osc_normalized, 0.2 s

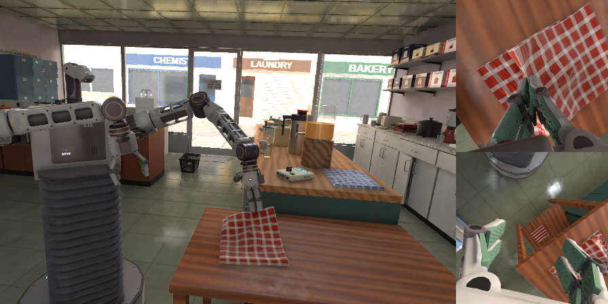R 515 110 1003, 1 19 -98, 5 98 19, 88. L 649 572 846, 33 1 -94, 62 -75 21, 2. Camera 1437 -129 1295, -80 56 -21, 56 83 5

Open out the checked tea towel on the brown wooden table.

[0.040, 0.107, -0.013, 0.131, 0.000, -0.037, -0.57, -0.022, -0.045, 0.090, 0.146, -0.099, -0.147, 0.99]
